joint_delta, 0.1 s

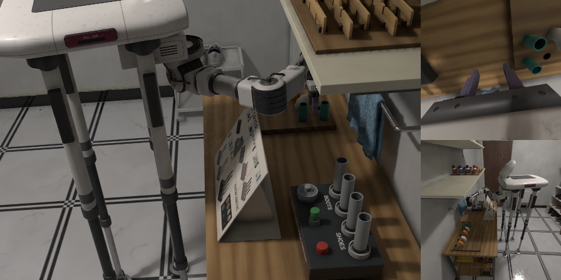R joints 64 97 -90 118 93 -86 66, 682 -43 175, 6 -1 -100, 21 98 0, 53. Torso joints 667. Base. Camera 47 -1393 1091, 15 80 -58, 97 -23 -7

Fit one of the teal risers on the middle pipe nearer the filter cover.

R418492488476503498552500
